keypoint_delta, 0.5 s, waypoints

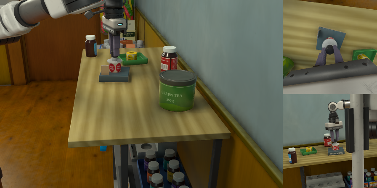R -92 297 1096, 0 100 0, -44 0 90, 24. Base. Camera 394, 0 39 92, 100 -1 0

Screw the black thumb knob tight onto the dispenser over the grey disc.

R500502500469500523531500477 B500500500
